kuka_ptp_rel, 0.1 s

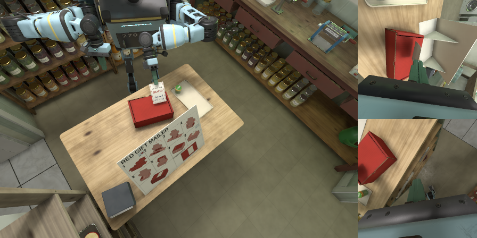R joints 141 56 -88 139 -83 93 -77, 378 -212 195, 33 0 -94, -32 -94 -11, 0. L joints 135 18 -97 118 -121 93 14, 512 38 186, 74 7 -67, 67 4 74, 0. Torso joints 412. Base. Camera 1052 -49 950, -37 19 -91, 24 97 10

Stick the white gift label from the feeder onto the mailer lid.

R: PTP_REL {A1 -0.10, A2 0.01, A3 -0.08, A4 0.04, A5 -0.10, A6 -0.06, A7 0.03}
L: PTP_REL {A1 -0.53, A2 -3.66, A3 -2.23, A4 -3.64, A5 -3.63, A6 -0.71, A7 1.40}
